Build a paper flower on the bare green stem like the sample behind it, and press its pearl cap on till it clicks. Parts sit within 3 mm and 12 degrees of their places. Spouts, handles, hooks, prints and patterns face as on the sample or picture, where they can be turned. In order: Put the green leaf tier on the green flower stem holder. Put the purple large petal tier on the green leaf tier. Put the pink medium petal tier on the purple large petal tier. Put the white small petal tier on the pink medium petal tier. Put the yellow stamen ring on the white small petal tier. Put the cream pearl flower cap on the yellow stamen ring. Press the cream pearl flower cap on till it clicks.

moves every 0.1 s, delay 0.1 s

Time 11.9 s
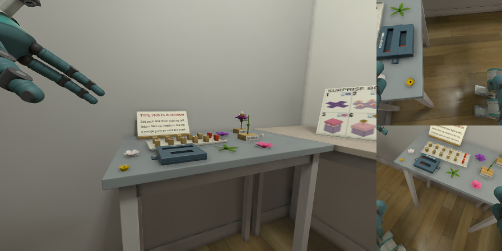C508 R577447283449562560569488571126t500425646i512574647m488574647e644473231 L457497301571567521522507403126t500575645i512426647m488426647e373502247 E497508

hold
R500496499 L500496500
R500489498501500500500e499494511 L500488500501500500500e500488499
R500480497e498488515 L500478499e500478496
R501474498501500500500e498480512 L500473499501500500500e501472496
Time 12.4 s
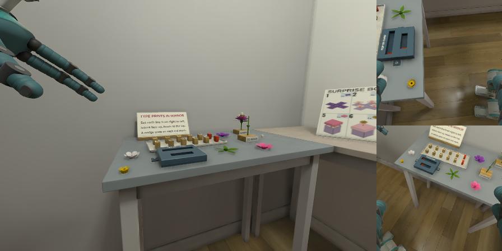C508 R574443281450561561570487570126t500425646i512574647m488574647e640471232 L455493303572567520520508402126t500575645i512426647m488426647e370498250 E497508

R501473498e498477508 L500473499e501472496
R500476499e498479504 L500476500e502474495
R500479500e498481502 L500479500e503475493
R500487503e498487501 L500487501e503479490
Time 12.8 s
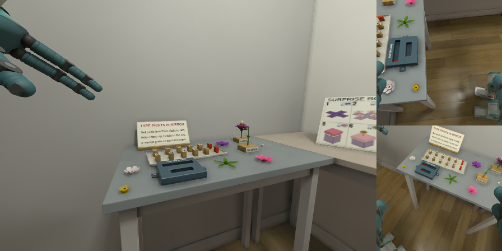C508 R576441280450561561570487570126t500425646i512574647m488574647e641470234 L456490300571567521521508403126t500575645i512426647m488426647e372495245 E497508

R500496505499500500500e498495503 L500498501499500500500e503487491
R500502504e498501504 L500504501498500500500e501496495
R500503502499500500500e499502503
Re500500501
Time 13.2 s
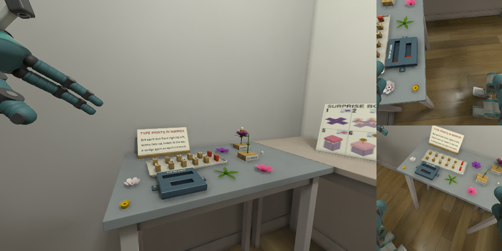C507 R577450281450562560570488570126t500425646i512574647m488574647e641479234 L457501301572567519520506402126t500575645i512426647m488426647e374502244 E497508

hold
hold
R500499500 B501498502
B505494509
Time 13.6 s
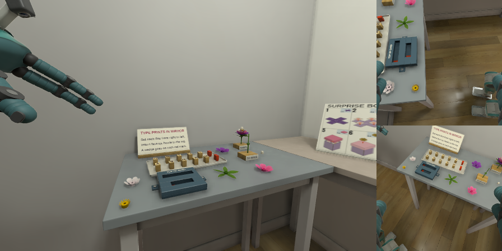C508 R577450281450562561570488570126t500425646i512574647m488574647e641479235 L457500301572567519520506402126t500575645i512426647m488426647e374501244 E497508

B511488518
B517482527
B521477535
B525473542
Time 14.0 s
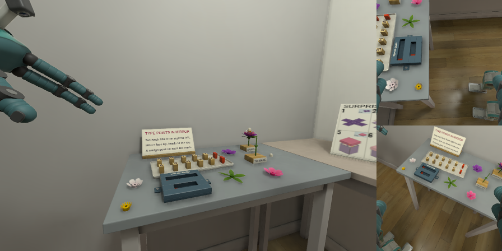C508 R575449283449562559568488572126t500425646i512574647m488574647e640478238 L455499300571567521523507403126t500575645i512426647m488426647e373501240 E497508

B528470546
L500500501 B531468549
B532467551
B532466552
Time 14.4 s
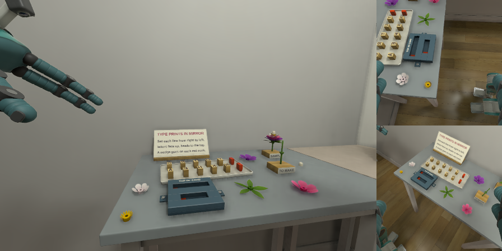C507 R579450285448562559568488572126t500425646i512574647m488574647e644479241 L458500302571567522523507403126t500575645i512426647m488426647e376502241 E497508

B531467551
B529469548
B526472543
B522476537
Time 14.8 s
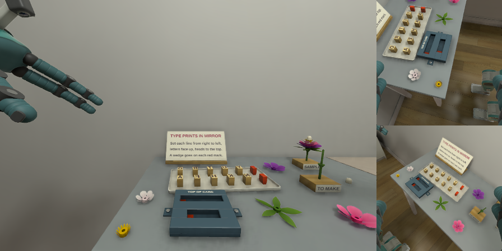C508 R573450288448562559568488573126t500425646i512574647m488574647e638478243 L452499304571567522524506403126t500575645i512426647m488426647e371501243 E497508

B518481530
B513486521
B508492512
hold
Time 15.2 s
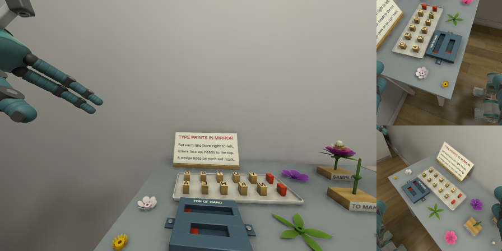C508 R576452283449562560569488571126t500425646i512574647m488574647e641481238 L456502302571567520522506403126t500575645i512426647m488426647e373504242 E497508

hold
hold
hold
hold
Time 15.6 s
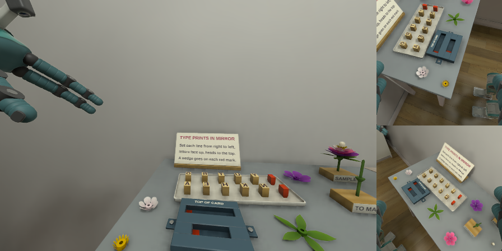C507 R575450281449562560569488571126t500425646i512574647m488574647e640479236 L455500300571567520521507403126t500575645i512426647m488426647e372502241 E497508

hold
hold
hold
E491512
E473536
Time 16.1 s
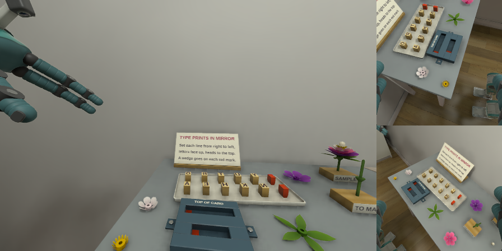C508 R575450281449562560569488571126t500425646i512574647m488574647e639479236 L455500300571567520521507403126t500575645i512426647m488426647e372502241 E497508

E454561
E446571
E456557
hold
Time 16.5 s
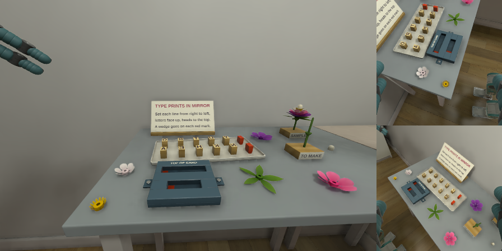C520 R564450294442562553559488580126t500425646i512574647m488574647e635479258 L443500297568567529534506406126t500575645i512426647m488426647e369501228 E485523

hold
hold
hold
hold
hold
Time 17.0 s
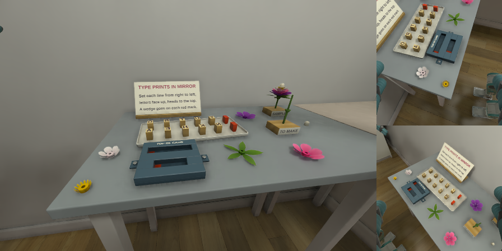C526 R563444292437562547552488585126t500425646i512574647m488574647e636473262 L442494284565567536543507410126t500575645i512426647m488426647e374495208 E483526

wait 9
R500501500t500501500i500499500m500499500 L499500499
R498504501t500509500i500491500m500491500 L496500494500498500500
R496509503t500512500i500488500m500488500 L492500488500496500500
R494515505t500511500i500489500m500489500 L486500480500495500500
R492520507t500508499i500490499m500490499 L482500475500493500500
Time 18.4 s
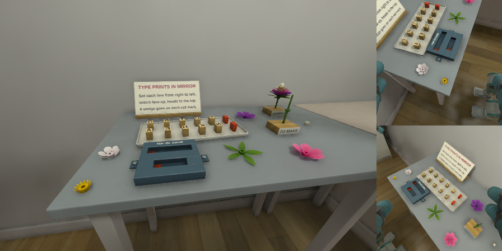C526 R561448293437562547552488585109t500436646i512562647m488562647e636476262 L438494279563567539547506412126t500575645i512426647m488426647e373495200 E483526

R490525508t500507500i500489500m500489500 L480501472500492500500
R488530510t500506500i500489500m500489500 L481501473500493500500
R487532511t500506500i500488500m500488500 L485500479500495500500
R488533511500501500500t500507500i500489497m500489497 L490500486500496500500
